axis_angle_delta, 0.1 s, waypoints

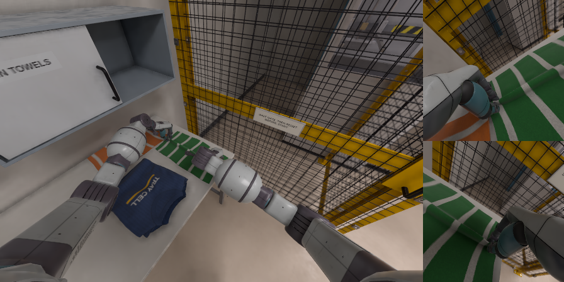R 634 -21 30, 5 -3 -100, 83 -56 6, 0, tips 22 43 154, 30 63 155, 5 62 153. L 859 294 29, 5 -3 -100, -83 55 -6, 0, tips 21 -42 154, 29 -63 155, 6 -61 153. Base. Head 0 46. Camera 118 0 763, 69 0 -72, 0 -100 0

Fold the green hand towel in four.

right position: 0.1 -0.1 1.4; rotation: 0.44 0.90 -0.05 0.9; thumb: 0.4 3.7 -1.5; index: -0.1 -2.4 -1.1; middle: 0.1 -0.9 -0.5
left position: 0.1 0.1 1.4; rotation: -0.64 -0.76 0.01 3.5; thumb: 0.4 -3.6 -1.5; index: -0.1 2.4 -1.1; middle: 0.1 0.9 -0.5
base: 0.0 -0.1 0.0
head: -0.1 0.4
